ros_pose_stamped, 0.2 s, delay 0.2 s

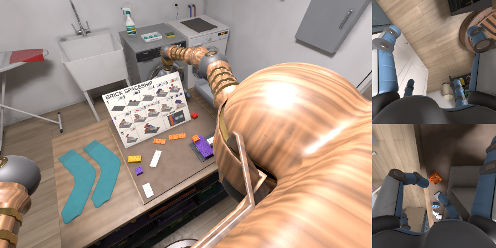R 782 -690 937, 7 5 -100, -42 91 2, 40, tips 0 -30 163, 144 0 159, 0 29 163, -145 0 158. L 554 475 1067, 0 0 -100, 0 -100 0, 195, tips 0 110 179, 110 0 179, 0 -110 179, -110 0 179. Base. Head -50 48. Camera 90 -63 1669, 43 -50 -75, -76 -65 0
right_pose: {position: {x: 0.7816, y: -0.6902, z: 0.9368}, orientation: {x: -0.216, y: 0.976, z: 0.016, w: 0.037}}
right_gripper: {position: 0.0399}
right_thumb: {thumb_x: 0.0000, thumb_y: -0.0301, thumb_z: 0.1629}
right_index: {index_x: 0.1440, index_y: -0.0002, index_z: 0.1594}
right_middle: {middle_x: -0.0001, middle_y: 0.0295, middle_z: 0.1628}
right_ring: {ring_x: -0.1454, ring_y: -0.0001, ring_z: 0.1580}
left_pose: {position: {x: 0.5544, y: 0.4754, z: 1.0668}, orientation: {x: -1.000, y: 0.000, z: 0.001, w: 0.001}}
left_gripper: {position: 0.1954}
left_thumb: {thumb_x: 0.0000, thumb_y: 0.1097, thumb_z: 0.1788}
left_index: {index_x: 0.1098, index_y: 0.0000, index_z: 0.1788}
left_middle: {middle_x: 0.0000, middle_y: -0.1098, middle_z: 0.1788}
left_ring: {ring_x: -0.1098, ring_y: 0.0000, ring_z: 0.1788}
base: {forward: 0.0000, left: 0.0000, turn_left: 0.000}
head: {pan: -0.866, tilt: 0.844}

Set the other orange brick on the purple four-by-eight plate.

right_pose: {position: {x: 0.7789, y: -0.6899, z: 0.9170}, orientation: {x: -0.217, y: 0.975, z: 0.010, w: 0.038}}
right_thumb: {thumb_x: 0.0000, thumb_y: -0.0306, thumb_z: 0.1628}
right_index: {index_x: 0.1462, index_y: -0.0002, index_z: 0.1574}
right_middle: {middle_x: -0.0001, middle_y: 0.0298, middle_z: 0.1633}
right_ring: {ring_x: -0.1456, ring_y: -0.0008, ring_z: 0.1576}
left_pose: {position: {x: 0.5545, y: 0.4757, z: 1.0669}, orientation: {x: -1.000, y: 0.000, z: 0.000, w: 0.000}}
base: {forward: 0.0001, left: -0.0001, turn_left: 0.000}
